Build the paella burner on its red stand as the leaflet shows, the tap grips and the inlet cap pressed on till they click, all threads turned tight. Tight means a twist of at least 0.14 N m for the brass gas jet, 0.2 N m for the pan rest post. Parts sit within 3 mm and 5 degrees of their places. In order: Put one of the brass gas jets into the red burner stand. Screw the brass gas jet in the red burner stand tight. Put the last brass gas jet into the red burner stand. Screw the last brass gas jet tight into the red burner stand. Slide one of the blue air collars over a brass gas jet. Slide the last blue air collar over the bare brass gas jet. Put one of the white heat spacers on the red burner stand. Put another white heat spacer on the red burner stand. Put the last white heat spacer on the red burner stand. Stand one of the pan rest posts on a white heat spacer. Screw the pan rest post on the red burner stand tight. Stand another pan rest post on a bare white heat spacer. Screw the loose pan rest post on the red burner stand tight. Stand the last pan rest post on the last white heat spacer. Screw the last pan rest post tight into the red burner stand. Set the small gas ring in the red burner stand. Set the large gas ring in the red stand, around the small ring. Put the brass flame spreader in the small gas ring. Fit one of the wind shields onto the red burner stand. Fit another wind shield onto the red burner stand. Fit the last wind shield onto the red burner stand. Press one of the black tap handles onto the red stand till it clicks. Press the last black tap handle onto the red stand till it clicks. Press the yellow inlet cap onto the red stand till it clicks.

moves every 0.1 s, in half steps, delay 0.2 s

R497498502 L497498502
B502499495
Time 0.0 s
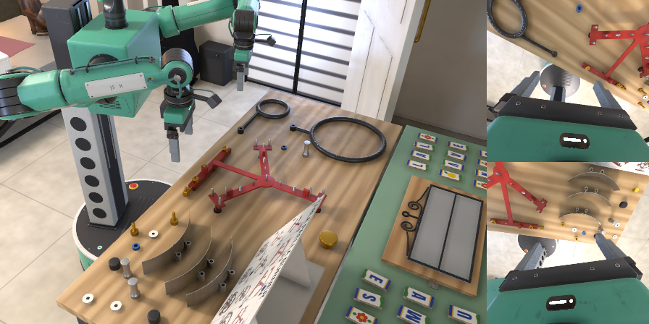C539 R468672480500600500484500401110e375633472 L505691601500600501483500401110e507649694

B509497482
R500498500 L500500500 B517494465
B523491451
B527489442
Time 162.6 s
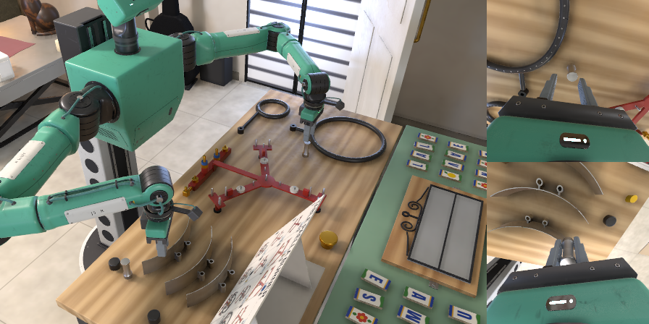C539 R460726444499600500505500400024e372682419 L567735583500600500452500412043e538677673

R579498571501452497500
R578498569499452498500
R576498570500450500500
R576498570500452500500
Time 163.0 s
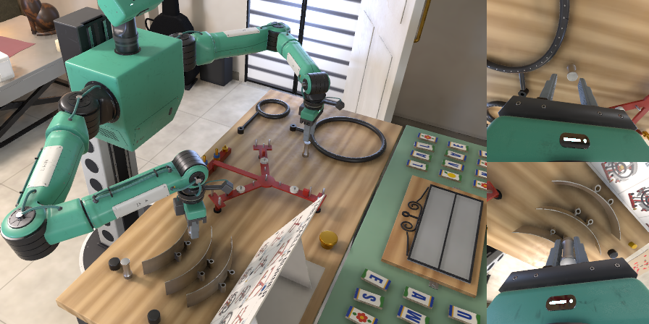C539 R478726459500600500541500409024e397687418 L567735583500600500452500412043e538677673

R578498569500452500500e611504524
R578498569500452500500
R576498570499452498500
R576498568499452498500
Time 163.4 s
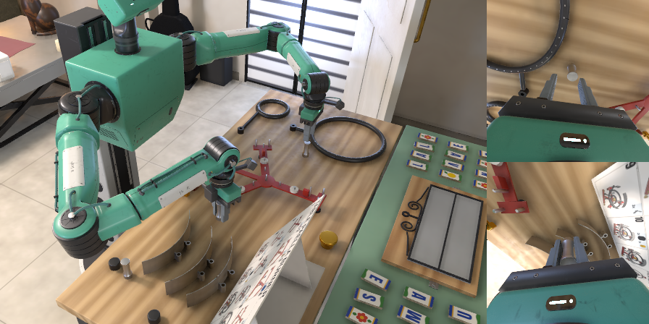C539 R494726473499600500569501427024e416688422 L567735583500600500452500412043e538677673

R577496567500452500500
R577498567502452499500
R578498569502452499500
R577498567499452498500e585488561
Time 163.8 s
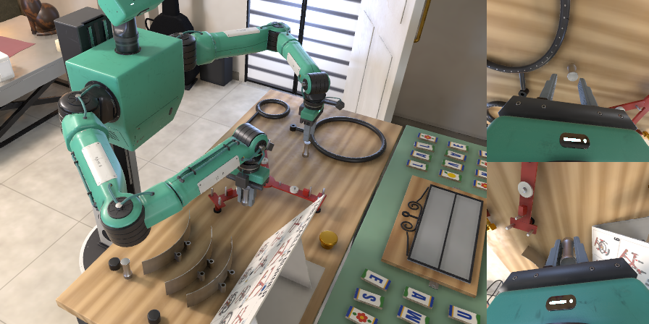C539 R512726488499600500591501457024e438688431 L567735583500600500452500412043e538677673

R577498567499452498500e580486564
R576498566502452499500e576488568
R576502566502452499500
R574508565501454497500 L497498499
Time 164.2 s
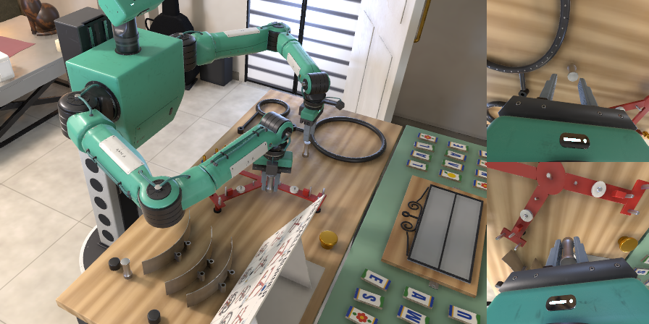C539 R529726503499600500600501494024e457687444 L567736583500600500452500412043e538677673

R566518560501456497500
R555528547499460498500
R533534528499474498500
R512534509502486499500
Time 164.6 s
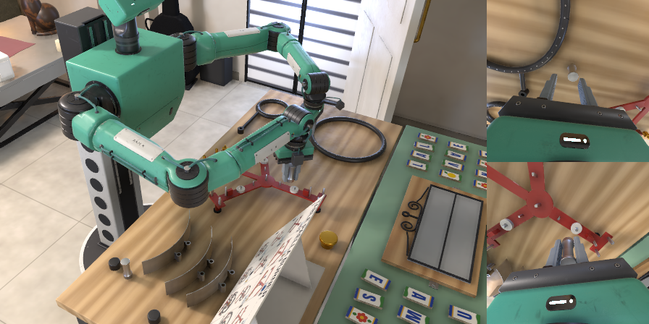C539 R547731518499600499595501532024e474686464 L567736583500600500452500412043e538677673

R501520497502494499500
hold
hold
hold
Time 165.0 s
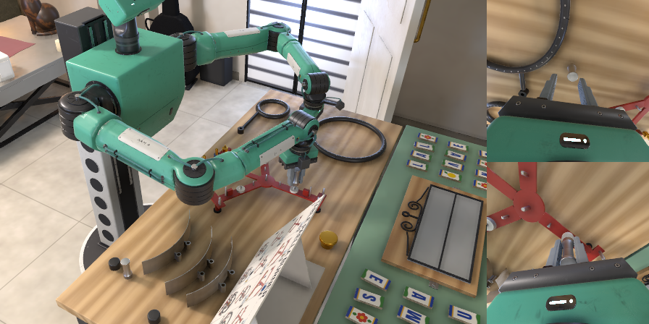C539 R549736520499600500592501538024e474688466 L567736583500600500452500412043e538677673

hold
hold
R496498497
R494496497
hold
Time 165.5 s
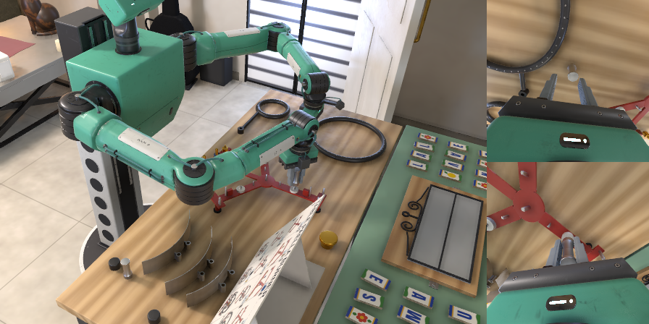C539 R549736520499600500592501538024e474688466 L567736583500600500452500412043e538677673

hold
hold
hold
R497498499
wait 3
R499498498
R499500498
R499502498
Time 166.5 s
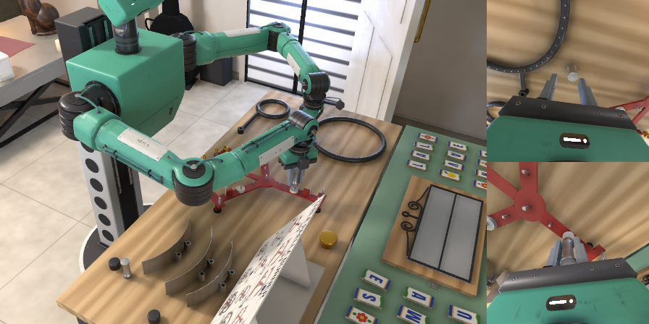C539 R549736519499600500592501538024e474688465 L567736583500600500452500412043e538677673

R499504498
R497506499
R497506499
R497506499
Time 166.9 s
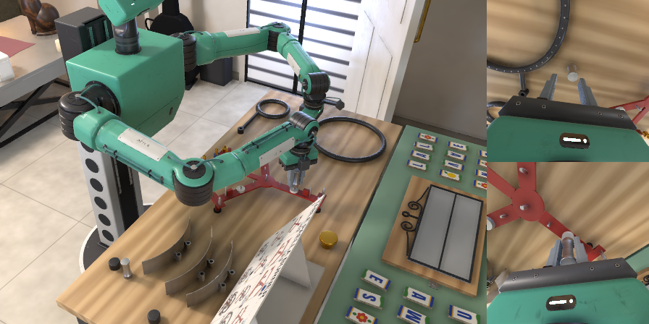C539 R549737519499600500592501538024e474689465 L567736583500600500452500412043e538677673

R497506499
R497506499
hold
hold
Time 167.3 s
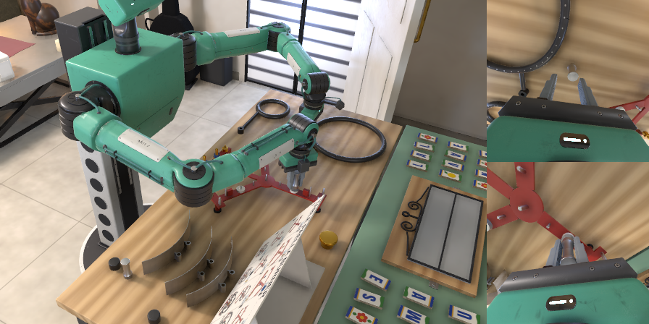C539 R549739519499600500592501538024e474690465 L567736583500600500452500412043e538677673

R499498498500518500500
R499500498499554498500
R500500500499580498500
R499500498499590498500
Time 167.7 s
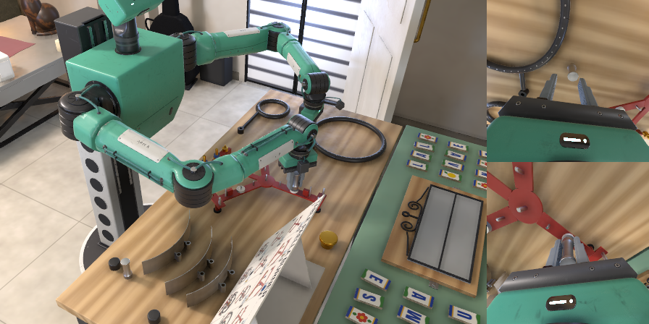C539 R549739519500600500594500533024e474690465 L567736583500600500452500412043e538677673

R499500498499592498500
R499500498499590498500
R499500498500590496500
R497500499500592496500
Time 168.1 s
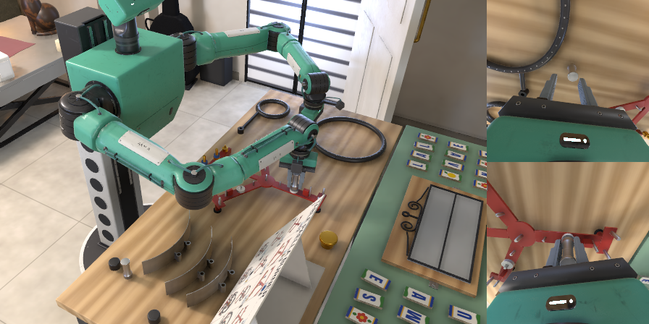C539 R549739519499600500595501469024e474693466 L567736583500600500452500412043e538677673

R497498499499592498500
R497498499499592498500
R497500499498590496500
R497500499498590496500
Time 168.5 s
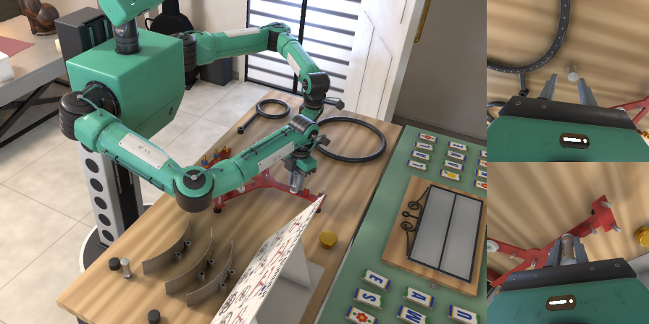C539 R549739519499600500545501411024e474698468 L567736583500600500452500412043e538677673

R497498499498590496500
R497498499498590496500
R496500502498590496500
R496500502496590497500
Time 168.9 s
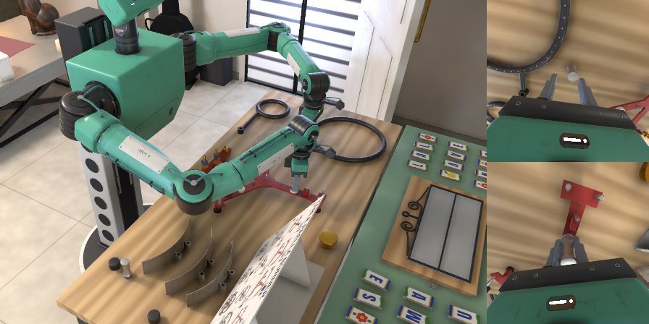C539 R549739518499600501477501403024e473703469 L567736583500600500452500412043e538677673

R496498502497590499500
R496498502497592499500
R496498502499592498500
R496498502499590498500
